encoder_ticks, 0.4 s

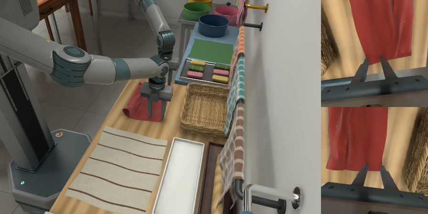R joints 74 6 -102 61 82 -70 -32, 683 -4 840, 0 0 -100, 100 0 0, 45. L joints 76 32 -106 79 82 -66 -40, 661 226 840, 0 0 -100, -100 0 0, 44. Torso joints 831. Base. Camera 877 -787 1616, -16 73 -67, 97 25 3
2885,2119,889,2738,2976,1252,1679,45,2914,2409,845,2944,2978,1303,1598,44,831,0,0,2048

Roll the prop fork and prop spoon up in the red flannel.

2881,2116,889,2729,2974,1255,1674,45,2909,2405,847,2933,2978,1306,1593,44,831,0,0,2048
